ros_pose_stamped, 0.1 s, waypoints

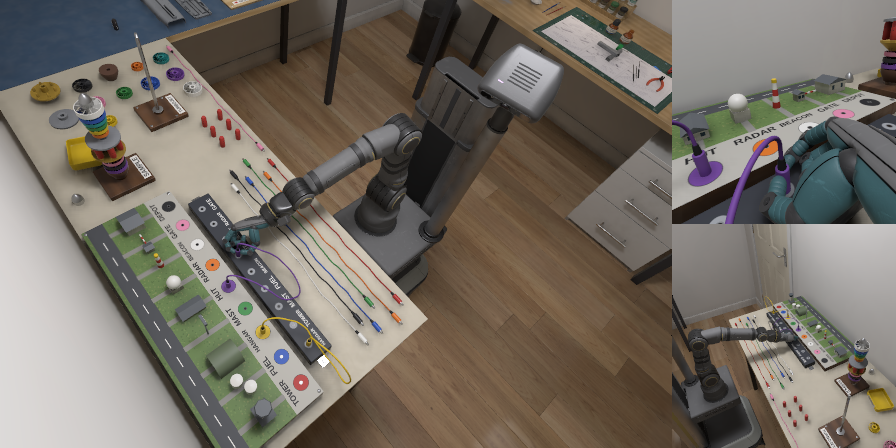R 575 -43 38, 62 44 -65, 60 -80 3, 2, tips 16 29 88, 16 51 93, 5 37 53. Base. Camera 805 411 987, -43 -33 -84, -75 65 13
pose: {position: {x: 0.5750, y: -0.0425, z: 0.0377}, orientation: {x: -0.858, y: -0.294, z: -0.404, w: 0.120}}
gripper: {position: 0.0024}
thumb: {thumb_x: 0.0164, thumb_y: 0.0292, thumb_z: 0.0882}
index: {index_x: 0.0158, index_y: 0.0512, index_z: 0.0928}
middle: {middle_x: 0.0051, middle_y: 0.0374, middle_z: 0.0531}
base: {forward: 0.0000, left: 0.0000, turn_left: 0.000}

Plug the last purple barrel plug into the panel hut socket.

pose: {position: {x: 0.5637, y: -0.0513, z: 0.0476}, orientation: {x: -0.855, y: -0.292, z: -0.410, w: 0.122}}
gripper: {position: 0.0093}
thumb: {thumb_x: 0.0154, thumb_y: 0.0223, thumb_z: 0.0892}
index: {index_x: 0.0148, index_y: 0.0572, index_z: 0.0918}
middle: {middle_x: 0.0051, middle_y: 0.0364, middle_z: 0.0561}
base: {forward: 0.0001, left: 0.0000, turn_left: 0.000}
